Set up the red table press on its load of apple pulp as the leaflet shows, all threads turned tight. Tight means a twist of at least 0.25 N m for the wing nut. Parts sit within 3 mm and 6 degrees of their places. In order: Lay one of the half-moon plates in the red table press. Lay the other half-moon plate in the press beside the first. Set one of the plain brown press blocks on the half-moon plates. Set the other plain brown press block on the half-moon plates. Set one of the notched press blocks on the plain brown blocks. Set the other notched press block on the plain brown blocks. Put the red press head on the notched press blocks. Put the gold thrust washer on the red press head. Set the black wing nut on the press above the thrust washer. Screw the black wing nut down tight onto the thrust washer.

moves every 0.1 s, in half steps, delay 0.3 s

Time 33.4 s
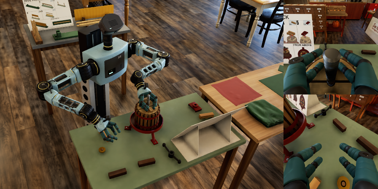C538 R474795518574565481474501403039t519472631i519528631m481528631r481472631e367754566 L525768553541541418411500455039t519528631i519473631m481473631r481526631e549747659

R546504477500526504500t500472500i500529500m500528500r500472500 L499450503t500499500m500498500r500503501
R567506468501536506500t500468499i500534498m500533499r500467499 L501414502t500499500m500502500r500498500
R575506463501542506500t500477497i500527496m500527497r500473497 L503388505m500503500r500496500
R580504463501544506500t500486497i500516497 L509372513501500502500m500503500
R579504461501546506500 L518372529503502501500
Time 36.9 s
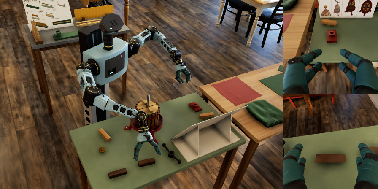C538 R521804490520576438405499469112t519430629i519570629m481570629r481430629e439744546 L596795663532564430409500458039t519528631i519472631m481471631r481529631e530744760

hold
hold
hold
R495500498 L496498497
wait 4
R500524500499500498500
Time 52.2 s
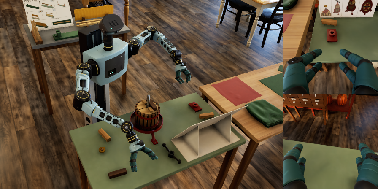C538 R517804476546562437420500441112t519430629i519570629m481570628r481430629e425751543 L596795663532564430409500458039t519528631i519472631m481471631r481529631e530745760

hold
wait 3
B501503493
B503509478
B505518460
B507524445
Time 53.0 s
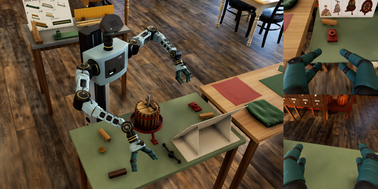C538 R517803476546562437420500441112t519430629i519570629m481570628r481430629e425751543 L596795663532564430409500458039t519528631i519472631m481471631r481529631e531745760

B509527437
B509527437
B507524445
B505518459
B503510478
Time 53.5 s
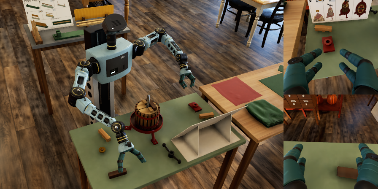C538 R494803471535562430411499455112t519430629i519570629m481570628r481430629e412751555 L602795643520564426404500474039t519528631i519472631m481471631r481529631e557745747

hold
hold
hold
hold
hold
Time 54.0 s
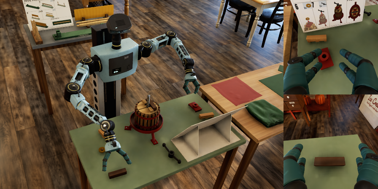C538 R480803471528562427407499464112t519430629i519570629m481570628r481430629e408751560 L605795630513564424401500483039t519528631i519472631m481471631r481529631e567745741

R504524503
R506548503499500498500
R506566503
R503564501t500504502i500495502m500495502r500508502
R501546502t500510502i500489502m500489502r500514502
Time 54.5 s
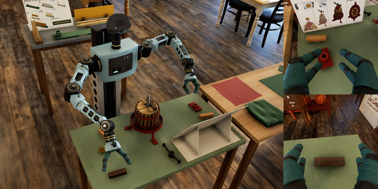C538 R480805471528562427407500464112t519430629i519570629m481570628r481430629e409752560 L604795630513564424401500483039t519528631i519472631m481471631r481529631e567745741

R498528501t500510502i500490502m500490502r500512501
Rt500514501i500486501m500486501r500513500
Rt500513500i500487500m500486500r500512500
Rt500512500i500488500m500491500r500502500
Rt500499501i500498501m500495502r500506502
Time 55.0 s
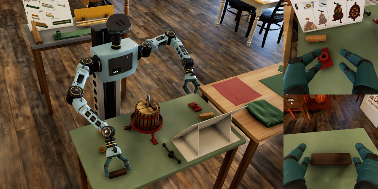C538 R481816471528562427407500464104t519440631i519560631m481561631r481442631e411757560 L604795630513564424401500483039t519528631i519472631m481471631r481529631e567745741

Rt500499501i500496502m500490503r500512502
Rt500502501i500494502m500487503r500516502
hold
Rm500486502r500515502
Ri500497500
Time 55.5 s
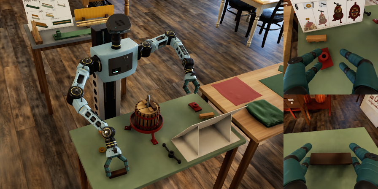C538 R481816471528562427407500464085t519449632i519550632m481557631r481444631e411757560 L604795630513564424401500483039t519528631i519472631m481471631r481529631e567745741

hold
Ri500499500
hold
R496498502
hold
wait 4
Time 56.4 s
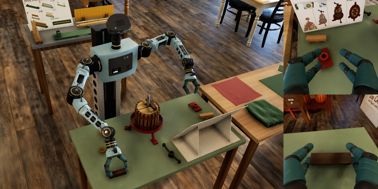C538 R481816471528562427407500464074t519453632i519543633m481557631r481445631e411757560 L604795630513564424401500483039t519528631i519472631m481471631r481529631e567745741

hold
R498474505500496500500
R500446509500492500500e483474498
R506424527499478498500e462460501
R513416543500466500500
R518416561500456500500
R523418574500452500500
R526424584502450499500
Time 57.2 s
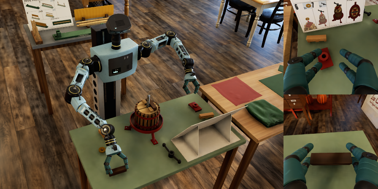C538 R481808473533562429409500458073t519453632i519543633m481557631r481445631e406752561 L604795630513564424401500483039t519528631i519472631m481471631r481529631e567746741

R529426589502448499500
R531426593502448499500
R532426594502448499500
R533428596502448499500
R534428598502446499500e478484510
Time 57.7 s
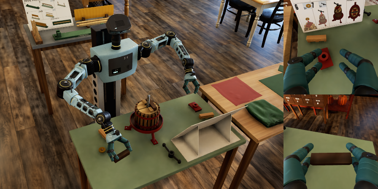C538 R487792489554562443428500431073t519453632i519543633m481557631r481445631e394746564 L604795630513564424401500483039t519528631i519472631m481471631r481529631e567746741

R534430598502446499500e484484509
R534430598502448499500
R534432598502448499500
R535430600502448499500
R536430599502448499500
